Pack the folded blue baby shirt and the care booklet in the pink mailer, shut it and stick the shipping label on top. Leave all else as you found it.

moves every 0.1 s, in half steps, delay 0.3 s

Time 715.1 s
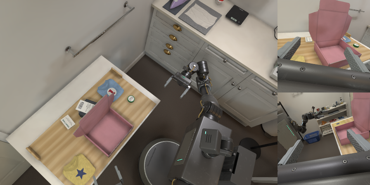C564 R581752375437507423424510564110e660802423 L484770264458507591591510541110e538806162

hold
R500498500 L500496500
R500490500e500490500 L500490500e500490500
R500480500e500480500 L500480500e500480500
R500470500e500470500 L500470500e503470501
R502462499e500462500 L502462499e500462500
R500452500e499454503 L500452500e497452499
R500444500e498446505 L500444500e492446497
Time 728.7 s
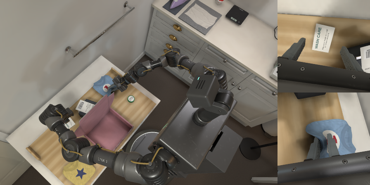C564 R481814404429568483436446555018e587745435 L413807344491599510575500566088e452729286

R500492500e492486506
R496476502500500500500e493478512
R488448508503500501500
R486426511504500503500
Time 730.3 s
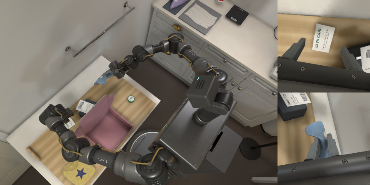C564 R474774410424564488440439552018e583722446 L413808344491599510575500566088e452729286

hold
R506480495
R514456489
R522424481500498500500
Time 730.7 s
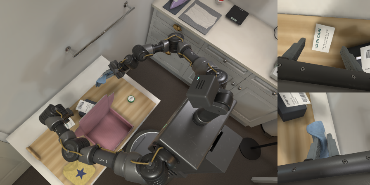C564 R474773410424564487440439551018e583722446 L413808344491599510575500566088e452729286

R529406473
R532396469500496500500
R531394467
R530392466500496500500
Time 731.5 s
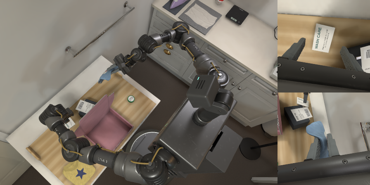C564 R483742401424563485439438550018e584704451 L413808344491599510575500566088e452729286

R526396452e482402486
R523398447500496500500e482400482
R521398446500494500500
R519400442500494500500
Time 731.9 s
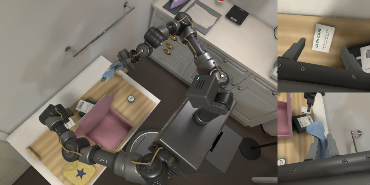C564 R488721393425564483437439548018e581687450 L413808344491599510575500566088e452729286

R517402439500494500500
R514406433500494500500
R512410428500494500500
R508416419500494500500
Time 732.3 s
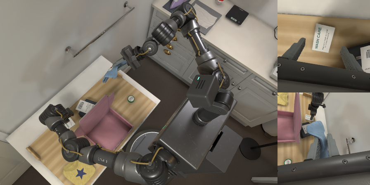C564 R493701382425564481436438546018e578668446 L413808344491599510575500566088e452729286

R502424412500494500500
R498436403500494500500
R493452397500494500500
R486474392500492500500
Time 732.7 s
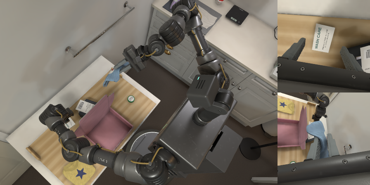C564 R495683367426564478434438543018e573651437 L413808344491599510575500566088e452729286

R480496390
R477524396500496500500
R474548404501496502500e439500425
R474570417
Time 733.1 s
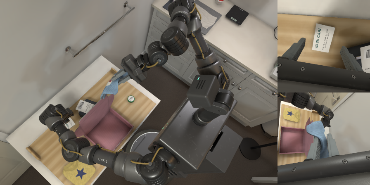C564 R493675346428564475432439540018e564639422 L413807344491599510575500566088e452729286

R476584432498500501500
R480596445498502501500
R482604458500504500500
R485608469500504500500
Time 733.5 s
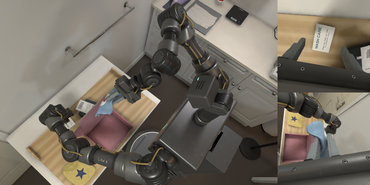C564 R487686328428564474431438538018e551638406 L413808344491599510575500566088e452729286

R489610477500506500500
R493612486500506500500
R496612491500506500500
R499614498500506500500
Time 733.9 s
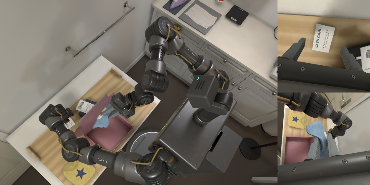C564 R484707319427564475432439541018e540648397 L413808344491599510575500566088e452729286

R500614504500508500500
R503614510500510500500
R506614513500510500500
R509612518500510500500
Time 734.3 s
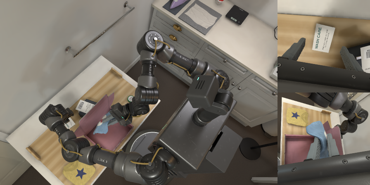C564 R483729318426564478434439544018e531663391 L413808344491599510575500566088e452729286

R510608522500508500500
R510588520500506500500e498580510
R508564516502506499500e502576513 Le501500502
R504532509e505548506
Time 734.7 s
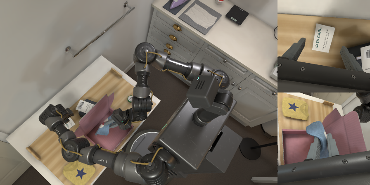C564 R484752320425564483437439548018e527680389 L413808344491599510575500566088e452729286

R501510502
hold
hold
hold
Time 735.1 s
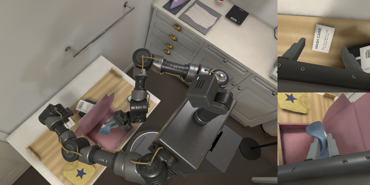C564 R485763323424564486439439550018e527694391 L413807344491599510575500566088e452729286

R493516508
R485534514
R475554523
R472562525498500501500
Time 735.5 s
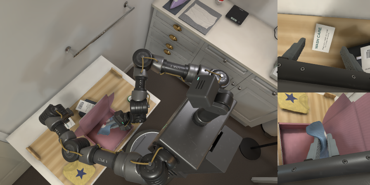C564 R485764323424564486439439550018e527695391 L413808344491599510575500566088e452729286

R475570523
R485570514e516546524
R505566497497500499500e517560512
R524562482496500495500e514562502
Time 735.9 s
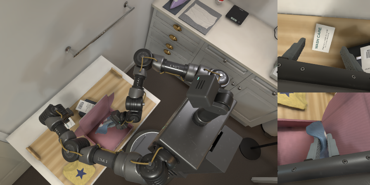C564 R480775327424564486439439550018e530702397 L413808344491599510575500566088e452729286

R534556475496500495500e518568496
R535552472496500495500e517562494
R534550473495500494500e517558494
R532548474495498494500e520556495
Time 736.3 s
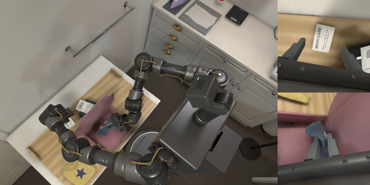C564 R481788326425565485438441551018e533713399 L413808344491599510575500566088e452730286

R529550477494498492500e520550495
R526550481494500492500e522548494
R521548483494500492500e522548496
R520546486494500492500e520542495
